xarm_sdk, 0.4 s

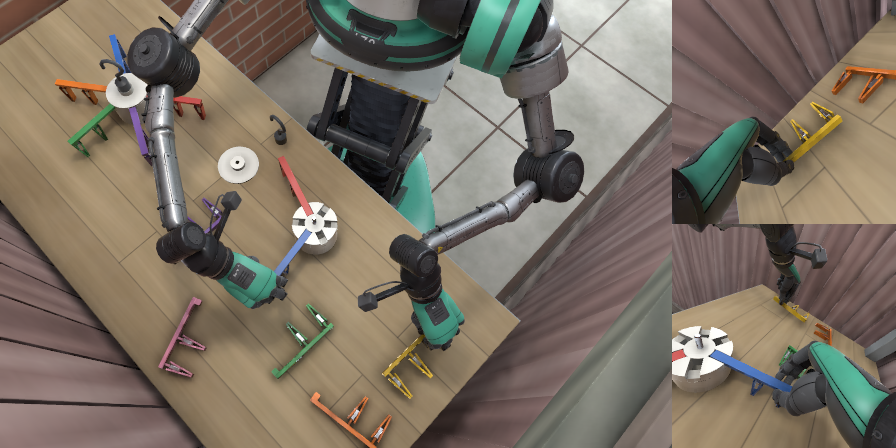R 517 -3 71, -24 7 -97, 18 98 3, 12, tips 15 32 125, 21 59 126, 4 59 126, -10 40 66, -21 39 60. L 485 302 47, 0 0 -100, -53 -85 0, 3, tips 16 -40 124, 21 -59 127, 4 -57 126, -10 -40 66, -22 -39 60. Base. Camera 686 213 1023, -32 -15 -94, -42 91 0
right.set_servo_cartesian([517.1, -3.4, 71.4, 178.2, -14.5, 170.1])
right.set_gripper_position(104)
right.move_thumb(14.6, 32.2, 124.6)
right.move_index(21.3, 59.2, 126.1)
right.move_middle(3.6, 58.8, 125.9)
right.move_ring(-10.1, 40.0, 66.3)
right.move_little(-21.4, 39.0, 59.6)
left.set_servo_cartesian([485.3, 302.2, 46.5, 179.8, -0.1, -31.8])
left.set_gripper_position(25)
left.move_thumb(15.8, -40.3, 124.3)
left.move_index(20.6, -59.5, 127.1)
left.move_middle(3.9, -56.8, 125.8)
left.move_ring(-9.7, -40.1, 66.1)
left.move_little(-21.5, -39.1, 59.7)
base.move(0.0, 0.0, 0.0)

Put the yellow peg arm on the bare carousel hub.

right.set_servo_cartesian([520.4, 7.3, 137.9, 173.2, -3.7, 165.8])
right.set_gripper_position(181)
right.move_thumb(14.6, 26.7, 124.2)
right.move_index(21.8, 66.6, 126.0)
right.move_middle(4.1, 66.5, 125.8)
right.move_ring(-10.2, 40.1, 65.9)
right.move_little(-21.1, 39.2, 59.5)
left.set_servo_cartesian([506.0, 237.6, 94.5, 164.5, -11.2, -42.7])
left.set_gripper_position(0)
left.move_thumb(15.0, -53.5, 119.0)
left.move_index(20.9, -53.7, 125.7)
left.move_middle(4.3, -49.8, 122.8)
left.move_ring(-10.2, -40.3, 66.1)
left.move_little(-21.2, -39.1, 60.1)
base.move(0.2, 0.1, 0.0)
